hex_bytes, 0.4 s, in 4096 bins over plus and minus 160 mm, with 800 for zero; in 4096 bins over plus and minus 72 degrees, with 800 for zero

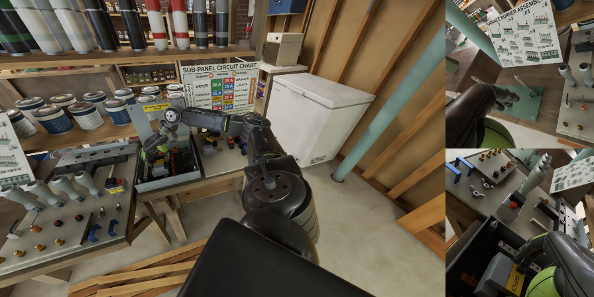R -272 449 449, -2 100 -1, -95 -2 -30, 45, tips 14 16 124, 24 76 125, 6 77 125, -10 42 58, -22 41 52. L -549 210 60, 0 100 0, 88 0 -48, 96, tips 15 12 123, 21 -106 124, 4 -106 125, -13 -107 122, -28 -104 102. Base. Head -61 40. Camera 1355, 0 64 77, 100 0 0

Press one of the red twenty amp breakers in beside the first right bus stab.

7905B55A07FF7FB99C8368008008008008008008008008008087F58498067F58357FA7FB803800800800000800800800800800800800800800800800800800800800800800800800800
